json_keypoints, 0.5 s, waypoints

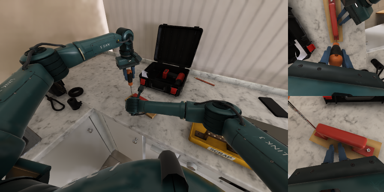R 530 136 34, 67 9 -74, 11 -99 -2, 14. L 594 198 189, 2 0 -100, -66 75 -2, 32. Base. Head 11 43. Camera 109 16 515, 72 15 -68, 20 -98 0
{"right": {"points": [449.6, 125.5, 122.0, 527.9, 153.3, 33.8, 531.9, 119.1, 33.3]}, "left": {"points": [592.0, 197.9, 308.8, 577.1, 217.3, 188.4, 611.9, 178.2, 189.2]}, "base": [0.0, 0.0, 0.000], "head": [0.200, 0.749]}

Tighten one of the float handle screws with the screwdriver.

{"right": {"points": [450.0, 125.6, 117.2, 527.2, 153.4, 28.0, 531.1, 119.3, 27.3]}, "left": {"points": [592.9, 197.5, 315.9, 585.5, 203.4, 195.9, 602.9, 193.6, 196.0]}, "base": [0.1, 0.0, 0.000]}
